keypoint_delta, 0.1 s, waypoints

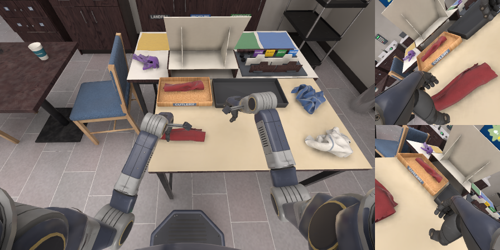R 193 599 453, 0 100 0, -25 0 97, 36, tips 15 22 124, 21 72 125, 4 72 126, -12 73 122, -28 75 109. L -83 627 392, 0 100 0, -5 0 -100, 78, tips 15 0 124, 21 -93 125, 4 -93 125, -12 -93 122, -27 -92 108. Base. Head 0 56. Camera 707, 0 83 56, 100 0 0

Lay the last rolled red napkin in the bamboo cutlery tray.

R500500501499500503502500494t500500500i500499500m500500500r500500500l500500500 L531507478495499492504500504t500502500i500497500m500497500r500497500l499495498 B500500500 E497499
